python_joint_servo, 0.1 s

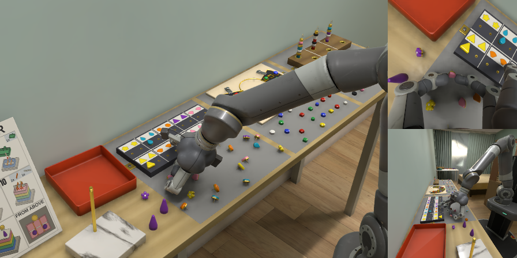R joints 58 11 55 121 -27 28 83, 608 -59 15, 48 -3 -88, 16 -98 12, 10, tips 0 -19 158, 30 116 164, 0 15 161, -30 113 166. Torso joints 505. Base. Camera 217 899 939, 27 -76 -59, -93 -37 5
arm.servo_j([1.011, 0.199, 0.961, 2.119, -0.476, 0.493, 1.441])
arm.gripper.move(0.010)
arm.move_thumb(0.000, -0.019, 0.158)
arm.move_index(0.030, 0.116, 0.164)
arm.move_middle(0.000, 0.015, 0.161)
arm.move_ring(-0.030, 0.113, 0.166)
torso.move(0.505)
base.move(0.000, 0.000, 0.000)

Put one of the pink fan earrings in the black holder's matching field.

arm.servo_j([1.060, 0.170, 1.006, 2.096, -0.414, 0.541, 1.361])
arm.gripper.move(0.000)
arm.move_thumb(0.000, -0.017, 0.157)
arm.move_index(0.030, 0.114, 0.166)
arm.move_middle(0.000, 0.011, 0.159)
arm.move_ring(-0.030, 0.114, 0.166)
